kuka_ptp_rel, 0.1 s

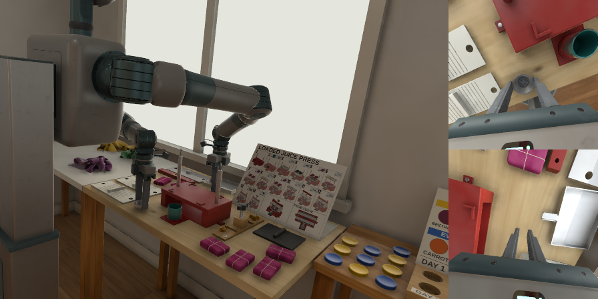R joints 87 18 -119 83 -89 60 -32, 643 -97 47, 0 0 -100, 99 11 0, 22. L joints 58 16 -102 128 53 -94 99, 313 7 25, 0 0 -100, -26 -97 0, 57. Torso joints 856. Base. Camera -417 -927 542, 78 59 -22, 62 -77 11

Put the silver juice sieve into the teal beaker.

L: PTP_REL {A1 0.72, A2 -0.63, A3 0.44, A4 0.40, A5 1.09, A6 -0.48, A7 0.75}
L: GRIP(52.5)
